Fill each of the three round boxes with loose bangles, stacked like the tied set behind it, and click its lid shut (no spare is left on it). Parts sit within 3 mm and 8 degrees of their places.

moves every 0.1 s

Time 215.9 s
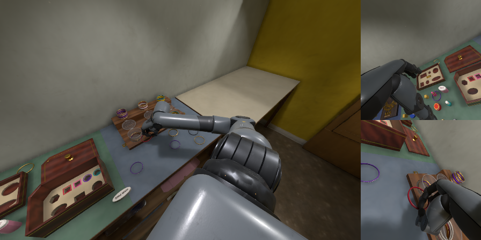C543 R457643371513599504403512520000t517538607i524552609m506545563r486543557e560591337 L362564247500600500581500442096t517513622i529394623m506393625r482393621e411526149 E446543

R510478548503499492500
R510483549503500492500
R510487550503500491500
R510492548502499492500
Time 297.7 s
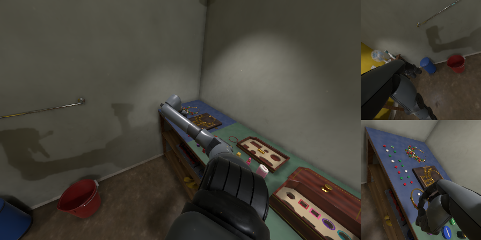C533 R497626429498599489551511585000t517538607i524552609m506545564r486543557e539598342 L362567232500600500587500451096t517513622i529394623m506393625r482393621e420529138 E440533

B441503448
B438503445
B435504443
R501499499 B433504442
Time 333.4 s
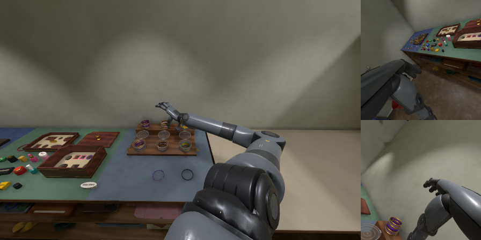C533 R470606423434561544456421543096t517468610i531625611m506626612r480625609e574581331 L361567232500600500587500451096t517513622i529394623m506393625r482393621e420529138 E440533

R497501506503499501500e488537492
R494505505e484539491
R490508503501500499500e479540491
R488511503501502498500e475539490
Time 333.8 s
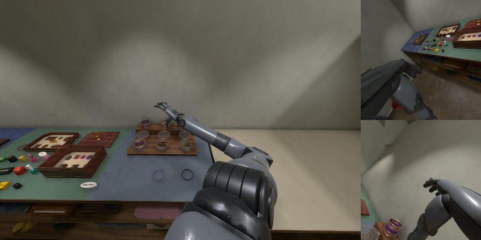C533 R467608425433560544456420541096t517468610i531625611m506626612r480625609e567597327 L361567231500600500587500451096t517513622i529394623m506393625r482393621e420529138 E440533

R486512502499503498500e470538490
R483514500498504498500e466536489
R480514499498504497500e463533489
R477514498497505497500e461530489
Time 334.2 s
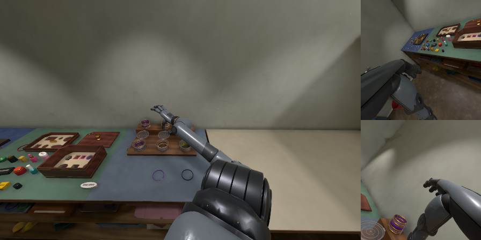C533 R459615425437563545455423545096t517468610i531625611m506626612r480625609e553613322 L361567232500600500587500451096t517513622i529394623m506393625r482393621e420529138 E440533

R476512497496506497500e460526489
R474510494496506497500e460522488
R473507493496506498500e461518488
R474506492496506498500e462514489
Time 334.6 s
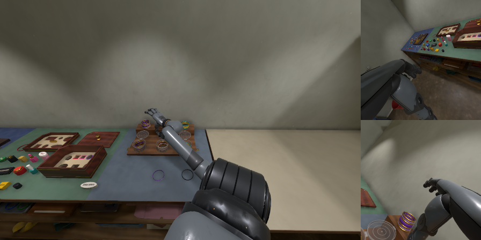C533 R448619422443569546456428554096t517468610i531625611m506626612r480625609e536622317 L361567232500600500587500451096t517513622i529394623m506393625r482393621e420529138 E440533

R475504492496505498500e465511489
R477502491497505498500e468508490
R479500491497505498500e472506490
R481498492498504499500e475504491
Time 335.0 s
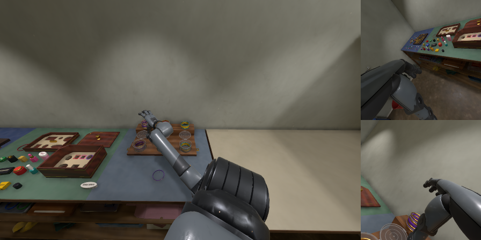C533 R437621418449573546459432561096t517468610i531625611m506626612r480625609e522626313 L361567232500600500587500451096t517513622i529394623m506393625r482393621e420529138 E440533

R484498493498504499500e479502492
R488499494e485501494
R492498495499502500500e490501496
R496499498
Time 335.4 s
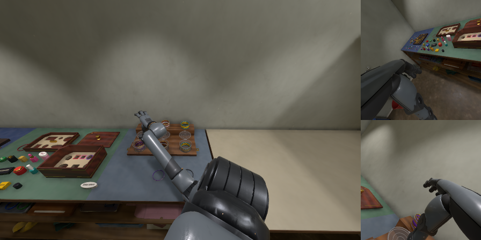C533 R432620415452574546461434564096t517468610i531625611m506626612r480625609e515627310 L361567232500600500587500451096t517513622i529394623m506393625r482393621e420529138 E440533

R498499499
hold
hold
R495506502
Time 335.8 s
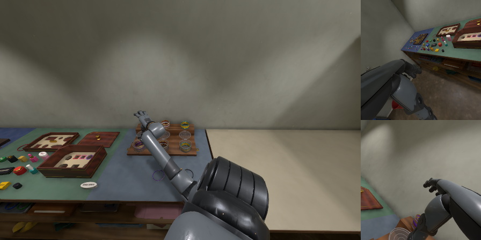C533 R431620415452574547461434564096t517468610i531625611m506626612r480625609e514627310 L361567232500600500587500451096t517513622i529394623m506393625r482393621e420529138 E440533

R489513504501500501500
R483521505502501501500
R480526505503501502500
R482531503504500503500
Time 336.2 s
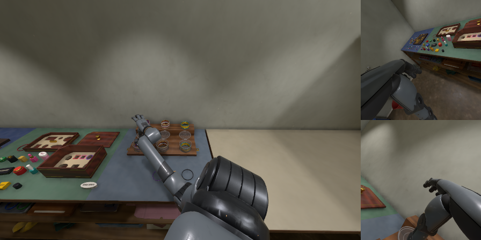C533 R423630417450571549463431562096t517468610i531625611m506626612r480625609e507626308 L361567232500600500587500451096t517513622i529394623m506393625r482393621e420529138 E440533

R486532501505500503500
R491528500505500503500
R495521499504500503500
R498511499
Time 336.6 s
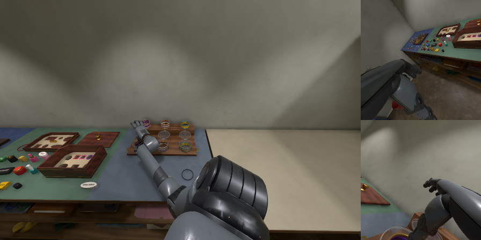C533 R419640417447566553466426558096t517468610i531625611m506626612r480625609e501626304 L361567232500600500587500451096t517513622i529394623m506393625r482393621e420529138 E440533

hold
hold
hold
hold
R500510497
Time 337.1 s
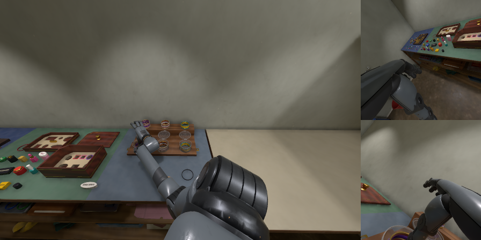C533 R419641417447566553466426558096t517468610i531625611m506626612r480625609e501626304 L361567232500600500587500451096t517513622i529394623m506393625r482393621e420529138 E440533

R501519494500500499500
R504517491
R506511490500500499500
R506505490
